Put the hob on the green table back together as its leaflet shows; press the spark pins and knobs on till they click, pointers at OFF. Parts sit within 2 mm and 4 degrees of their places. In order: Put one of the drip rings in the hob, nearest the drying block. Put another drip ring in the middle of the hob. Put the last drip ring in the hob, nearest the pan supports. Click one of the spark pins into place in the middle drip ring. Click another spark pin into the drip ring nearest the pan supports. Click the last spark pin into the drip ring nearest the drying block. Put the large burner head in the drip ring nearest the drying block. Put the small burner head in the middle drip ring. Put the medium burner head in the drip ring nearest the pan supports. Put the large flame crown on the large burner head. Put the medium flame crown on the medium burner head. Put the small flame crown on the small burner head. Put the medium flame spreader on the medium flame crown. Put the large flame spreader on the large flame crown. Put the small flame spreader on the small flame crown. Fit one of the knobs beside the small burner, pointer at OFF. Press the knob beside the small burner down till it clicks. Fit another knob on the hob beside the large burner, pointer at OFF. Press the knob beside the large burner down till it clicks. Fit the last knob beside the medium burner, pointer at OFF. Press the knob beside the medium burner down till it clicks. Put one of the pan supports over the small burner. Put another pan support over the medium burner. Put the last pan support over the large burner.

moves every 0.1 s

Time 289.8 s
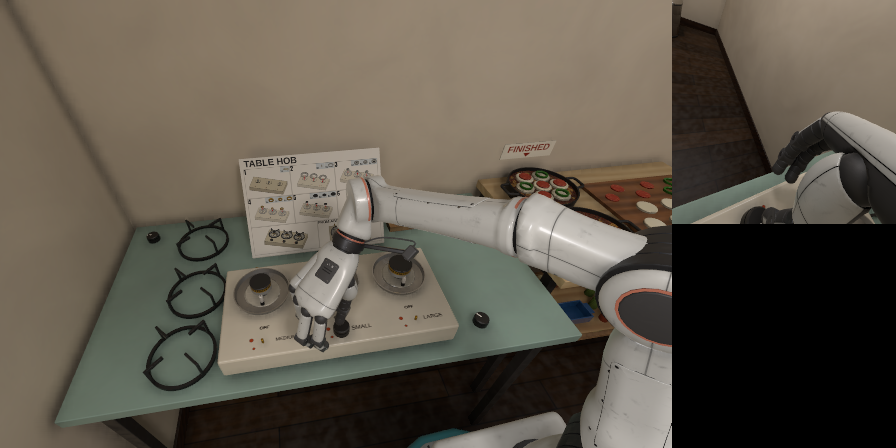C543 R497660342500600500435500424044t521534677i534599678m509599678r486557594l470555585e583567299

R501493501
R500488503
R499487511
R498490521
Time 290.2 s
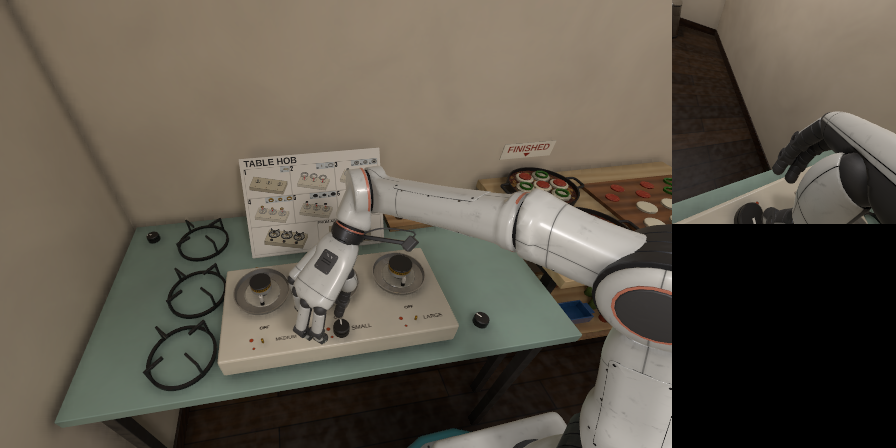C543 R496655346500600500435500424044t521534677i534599678m509599678r486557594l470555585e583567300

R497495526
R497498525
R498500521
R499500515
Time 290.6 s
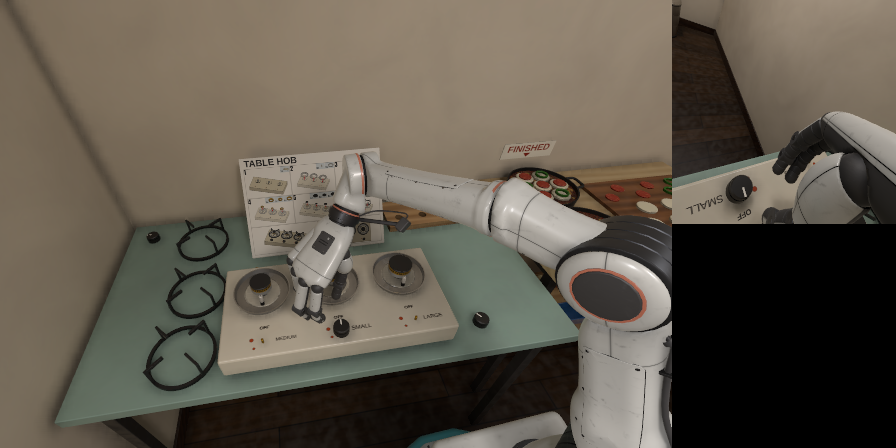C543 R495655356500600499435499424044t521534677i534599678m509599678r486557594l470555585e579570307

R499500507
hold
hold
hold
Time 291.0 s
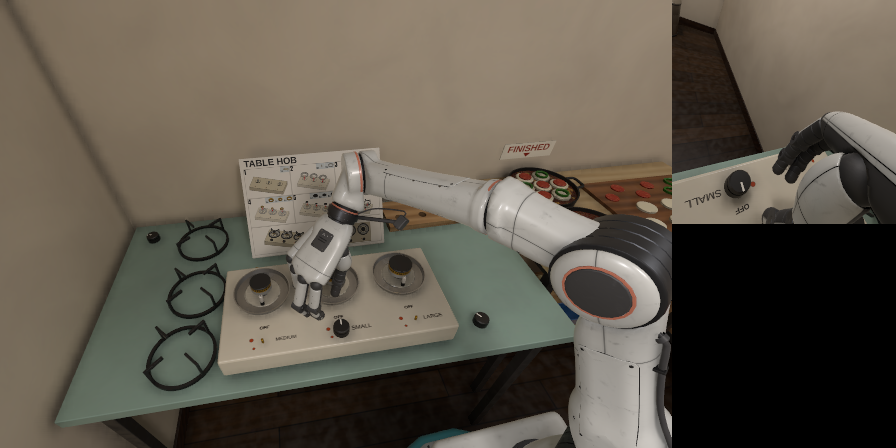C543 R494655357500600500435500424044t521534677i534599678m509599678r486557594l470555585e578571309

B500502500
B500509500
B501518500
B501527500
